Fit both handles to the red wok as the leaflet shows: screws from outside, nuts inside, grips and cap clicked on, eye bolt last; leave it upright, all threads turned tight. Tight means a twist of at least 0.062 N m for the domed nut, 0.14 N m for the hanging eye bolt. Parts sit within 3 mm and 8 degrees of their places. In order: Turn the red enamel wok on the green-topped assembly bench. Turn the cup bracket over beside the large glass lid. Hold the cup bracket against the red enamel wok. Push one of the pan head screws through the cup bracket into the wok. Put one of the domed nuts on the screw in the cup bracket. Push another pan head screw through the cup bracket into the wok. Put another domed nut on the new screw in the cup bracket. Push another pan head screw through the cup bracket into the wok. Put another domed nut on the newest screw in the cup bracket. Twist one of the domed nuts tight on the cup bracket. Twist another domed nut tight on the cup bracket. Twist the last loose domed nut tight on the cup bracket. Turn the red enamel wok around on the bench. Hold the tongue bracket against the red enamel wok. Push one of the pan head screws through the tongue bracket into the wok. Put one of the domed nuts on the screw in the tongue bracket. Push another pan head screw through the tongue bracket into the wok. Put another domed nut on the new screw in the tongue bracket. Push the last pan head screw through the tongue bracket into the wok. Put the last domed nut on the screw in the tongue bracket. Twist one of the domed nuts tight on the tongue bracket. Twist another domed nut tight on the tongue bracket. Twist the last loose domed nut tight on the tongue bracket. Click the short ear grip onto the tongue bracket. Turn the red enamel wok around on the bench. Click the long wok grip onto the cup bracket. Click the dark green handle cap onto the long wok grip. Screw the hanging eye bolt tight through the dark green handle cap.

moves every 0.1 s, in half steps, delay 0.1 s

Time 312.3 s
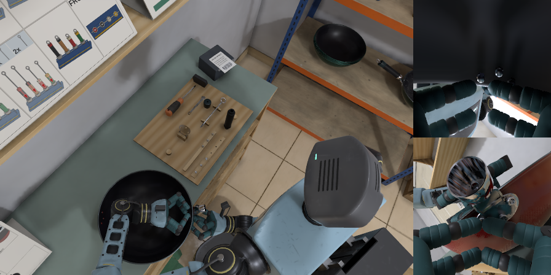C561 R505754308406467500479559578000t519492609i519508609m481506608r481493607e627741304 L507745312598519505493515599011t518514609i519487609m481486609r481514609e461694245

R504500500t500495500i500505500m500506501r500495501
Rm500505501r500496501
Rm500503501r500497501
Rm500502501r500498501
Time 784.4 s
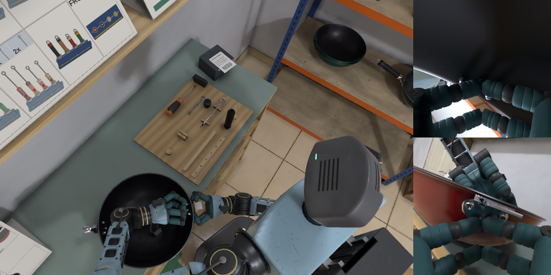C561 R503757319404477484494462592000t519493609i519508609m481506611r481493612e627744312 L505749320594518529466555577000t519507609i519493609m481495609r481505608e461692245

L510500475638534533500t500492494i500513490m500511491r500489491
L508504477638536529500
L506508476638542527500t500491493i500514489m500512490r500488490e499510510
L504514480636548527500e496512522
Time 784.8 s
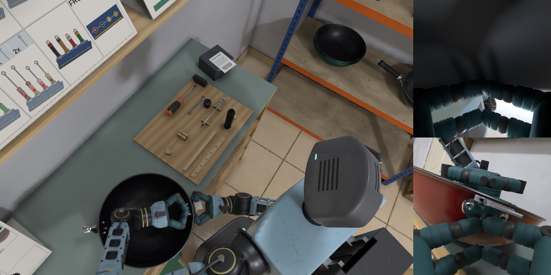C561 R503757319404477484494462592000t519493609i519508610m481506611r481493612e627744312 L506748316596517522484471594000t519507609i519493609m481495608r481505608e462693243

L501516484634554529500t500490492i500515488m500513489r500487489
L499518488634556529500
L497520490634558531500
L496522496634558531500
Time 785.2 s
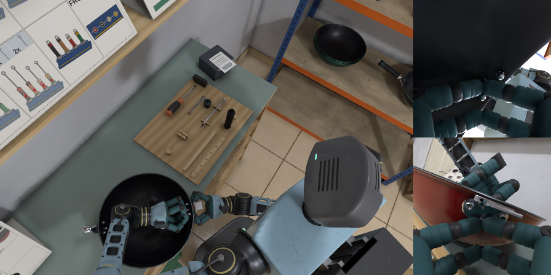C561 R503757319404477484494462592000t519493609i519508610m481506611r481493612e627744312 L506750313597520511510418557000t519507609i519493609m481495608r481505608e461695246

L496522500634558533500
L494520504632558531500
L495518508626554530500
L498512506593540522500
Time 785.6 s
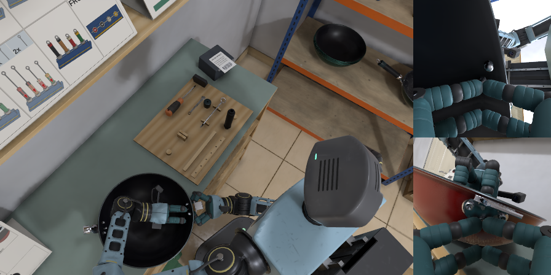C561 R503757319404477484494462592000t519493610i519508609m481506611r481493612e627744312 L505755312593536500534410471000t519507609i519493609m481495608r481505608e461696247

hold
L502502500520510506500t500490490m500513488r500487488
hold
hold
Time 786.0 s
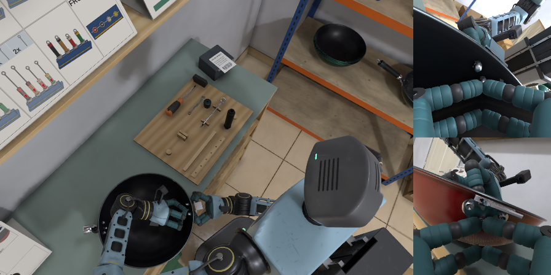C561 R503757319404477484494462592000t519493610i519508609m481506611r481493612e627744312 L504756313590544500533433433000t519507609i519493609m481495608r481505608e461696246

hold
Lt500494496i500508495m500507495r500493495
Lt500500501i500500501m500500501r500500501
Lt500502500i500498500m500498500r500502500
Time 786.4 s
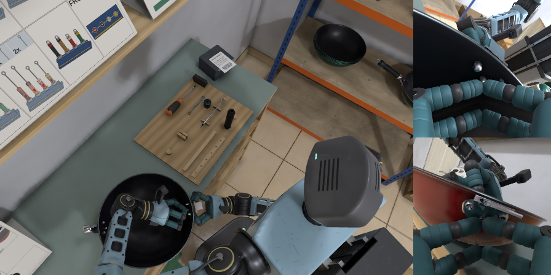C561 R503757319404477484494462592000t519493610i519508609m481506611r481493612e627744312 L504756313589545500533434433000t519507609i519493609m481495609r481505608e461696246

Lt500505500i500495500m500496499r500504499
Lt500508500i500492500m500493499r500507499
Lt500506500i500493500
L502500500t500503500i500496500
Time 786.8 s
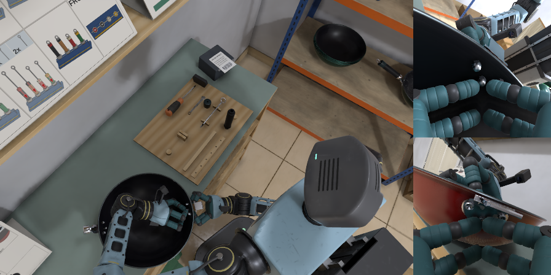C561 R503757319404477484494462592000t519493610i519508609m481506611r481493612e627744312 L504756313589545500533433433008t519513609i519488609m481489609r481510608e461696246

Lt500501500i500499500
hold
Lr500501500
L504496496478490496500
L505490492441474487500e497498508
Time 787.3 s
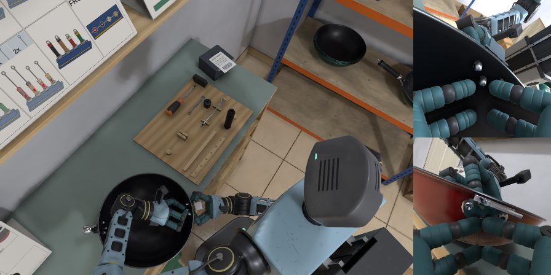C561 R503757319404477484494462592000t519493610i519508609m481506611r481493612e627744312 L504756313590545500533433433012t519514609i519486609m481486609r481513609e461696246

L505484490403458478500e497498508
L507478493380450472500e497498508
L508478497370446469500e500500500
L510476501368446467500e500496496
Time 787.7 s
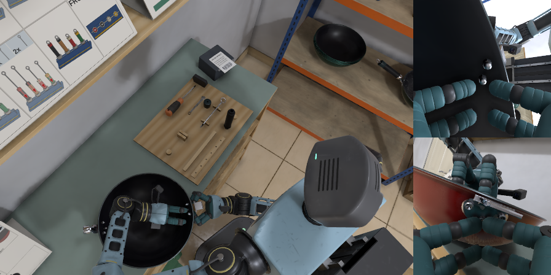C561 R503757319404477484494462592000t519493610i519508609m481506611r481493612e627744312 L504754312594533500533407482012t519514609i519486609m481486609r481514609e461696247

L510478505368444467500
L509478509368444469500
L507480513366446471500
L505482514366448473500
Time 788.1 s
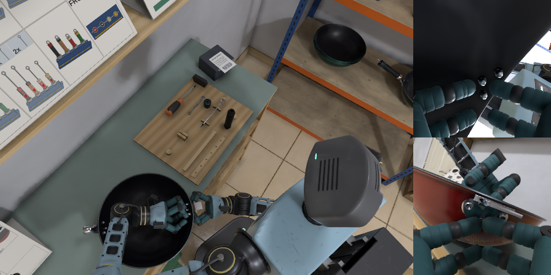C561 R503757319404477484494462592000t519493610i519508609m481506611r481493612e627744312 L506750313597520511510419557012t519514609i519486609m481486609r481514609e461695246

L503488518364452473500
L502490520362458473500
L500496522362464471500
L498498522362468467500e495496514
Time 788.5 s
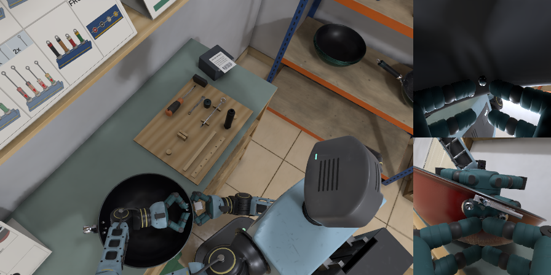C561 R503757319404477484494462592000t519493610i519508609m481506611r481493612e627744312 L506748316596518523481481596012t519514609i519486609m481486609r481514609e462693243

L494504522365466463500e495496514
L494508520365460463500e495490508
L493512517367452463500
L493514513366448465500
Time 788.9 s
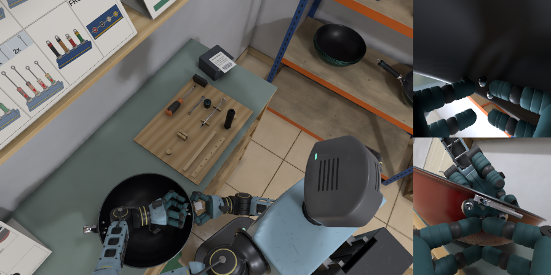C561 R503757319404477484494462592000t519493610i519508609m481506611r481493612e627744312 L505749320594517528467556576012t519514609i519486609m481486609r481514609e461692245

L493518509366444467500
L494518504366444469500
L494520500366444469500
L494520496368444469500
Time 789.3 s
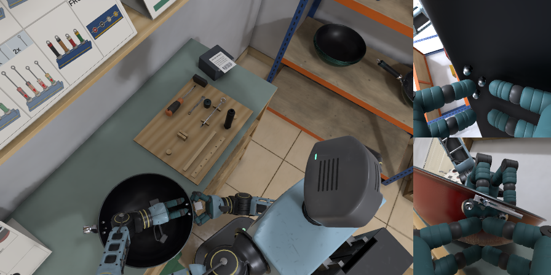C561 R503757319404477484494462592000t519493610i519508609m481506611r481493612e627744312 L503752321588527540468595506012t519514609i519486609m481486609r481514609e462690241

L495520492368442469500
L497518488366442469500
L499514484364444471500
L504510480360450473500
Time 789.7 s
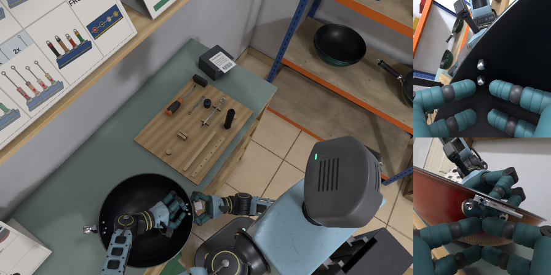C561 R503757319404477484494462592000t519493610i519508609m481506611r481493612e627744312 L502756320581543541494575434012t519514609i519486609m481486609r481514609e463687237

L506508480356456472500e485490533
L508506479354462472500e477488556
L507504483376470476500e479494559
L507500489419480485500e487498541
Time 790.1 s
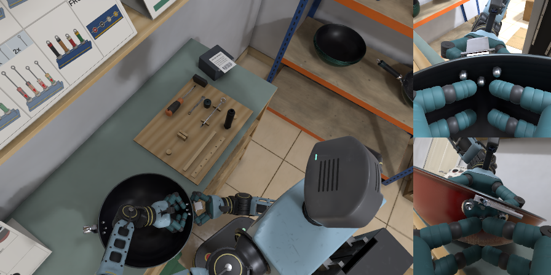C561 R503757319404477484494462592000t519493610i519508609m481506611r481493612e627744312 L502757317580554524519515403011t519514609i519487608m481486609r481514609e461685240

L504498494460490493500e494500520
hold
hold
hold
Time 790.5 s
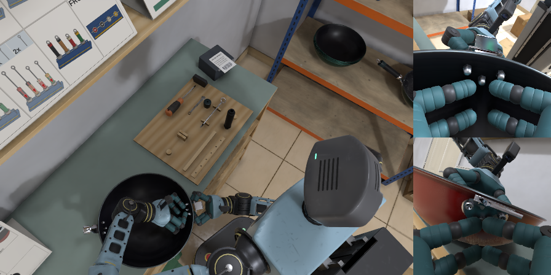C561 R503757319404477484494462592000t519493610i519508609m481506611r481493612e627744312 L503758315583555512527479406012t519514609i519486609m481486609r481514609e460685245

hold
Lt500495500i500505500m500505500r500495500
hold
L504498500t500495500i500505500
L502498500498502500500t500495500i500505500m500505500r500495500
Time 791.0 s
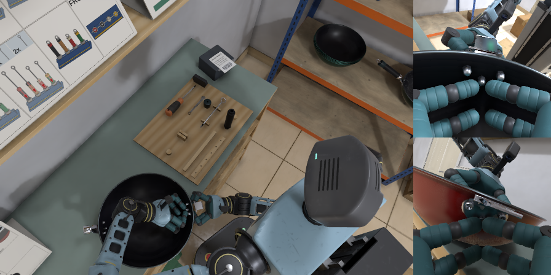C561 R503757319404477484494462592000t519493610i519508609m481506611r481493612e627744312 L503758315583555512527479406005t519511609i519489609m481489609r481511609e460685245

Lt500495500i500505500m500505500r500495500
L502498500506502502500t500496500i500499500m500505500
L504500506539508509500t500499498i500503497m500502498r500498498
L503500512577518518500t500499497i500505496m500502497r500498497
